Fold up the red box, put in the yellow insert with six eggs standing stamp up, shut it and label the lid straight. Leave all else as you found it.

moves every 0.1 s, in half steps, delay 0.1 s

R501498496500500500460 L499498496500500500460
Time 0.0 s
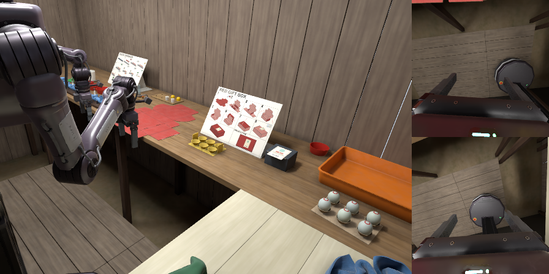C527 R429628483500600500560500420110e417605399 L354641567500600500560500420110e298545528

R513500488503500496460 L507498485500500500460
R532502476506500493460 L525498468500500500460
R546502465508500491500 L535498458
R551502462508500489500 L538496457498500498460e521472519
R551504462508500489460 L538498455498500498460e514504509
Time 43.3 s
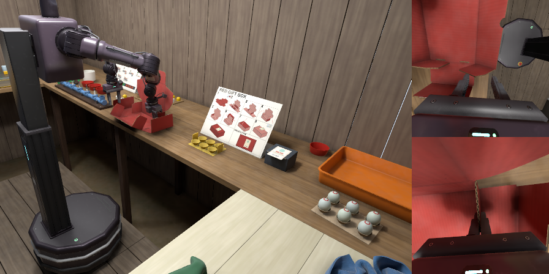C527 R431674635511599511571500429003e435570562 L363653656503600503430504429051e309556698

hold
hold
R494516491 L509506506
R490522488 L520510510498498500500
R492522488 L523510515
L523506519
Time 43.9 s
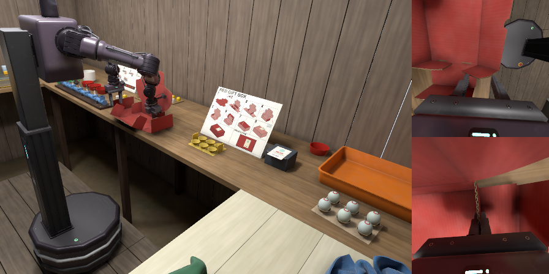C527 R431675634512598512571500429002e435570561 L366655658503600502430503428051e310557697

L521502519
L519500518
L523502525
L528502530
L532506533
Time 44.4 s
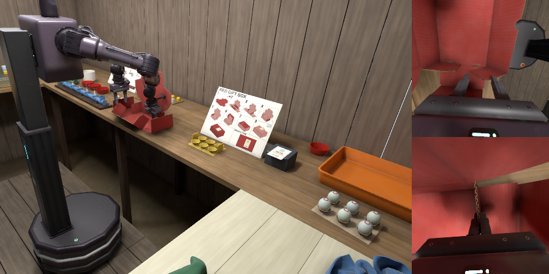C527 R430675634512599512571500430003e435571562 L372654664502600502430503428051e312556697

L532510533
L530512531
L528516530
L526518530
L525522528
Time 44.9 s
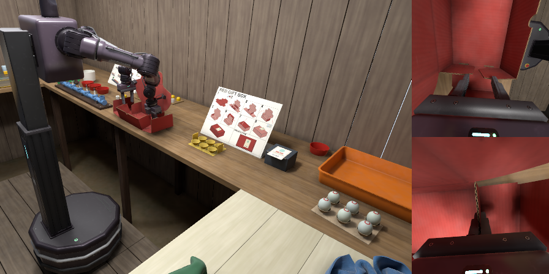C527 R430675634512599512571500430003e435571562 L381657672502600501430503428051e316557695

L516524520
R495512495497500504527 L508522510e514506493
L502516502
hold
R497510495
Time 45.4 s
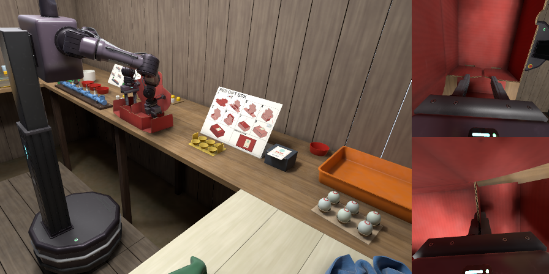C527 R430675634512599512571500429003e435571562 L384660676503600502430503428049e319558694

hold
hold
R500490500
R502448500
R506402499500500500540e515454487
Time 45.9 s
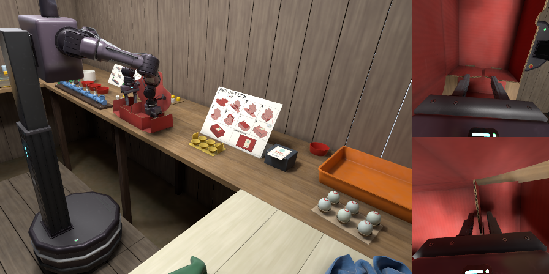C527 R430675633510599510571500430030e435571562 L384659676503600502430504428049e318558694

R511384496499500504540e519440477
R517392485501498506540
R540424457502498509540
R562460427502500509535
R573484413502500509500
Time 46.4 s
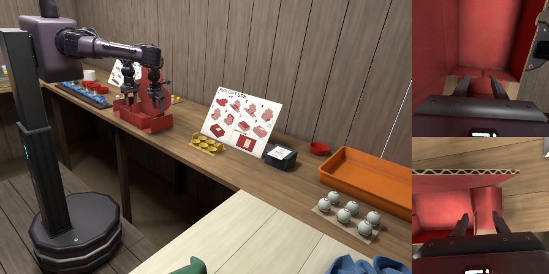C527 R437649627506599512572505430062e440558551 L384659676503600502430504429049e318558694

R576494410502498509500e494484413
R574498411504498509500
R568506418502498509500
R542546447
R514586482
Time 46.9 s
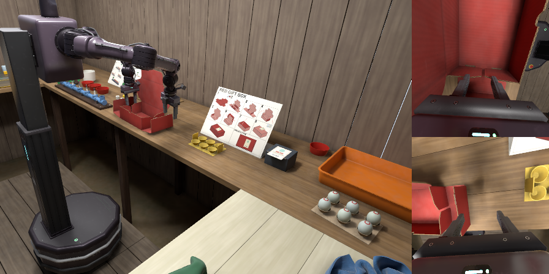C527 R458649603497599515572512432075e438555528 L384659676503600503430504428049e318558694

R492602509500500500500
R484594519e504536542
R485574515
R487550512
R492524507
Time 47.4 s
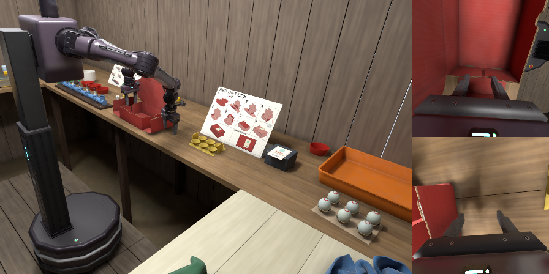C527 R456673605497599515572513432075e438564534 L384659676503600502430504428049e318558694

R497506504
hold
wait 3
R498498502
R497496504
hold
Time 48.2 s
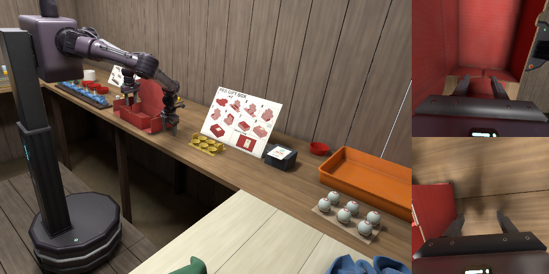C527 R455675605497599515572513432075e438566535 L384659676503600502430504428049e318558694

L495514503
R500498502
hold
R495500503
R485502511502502500500
R480502518504502501500
R485494513508500502500
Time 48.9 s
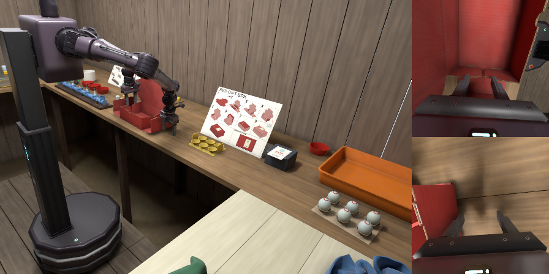C527 R454675607497599516572513431075e438566536 L384659676503600502430504429049e318558694

R489488512515498505500
R489490512524496511500
R489490514531494517500
R483486521539492518500
R480482528545490520500
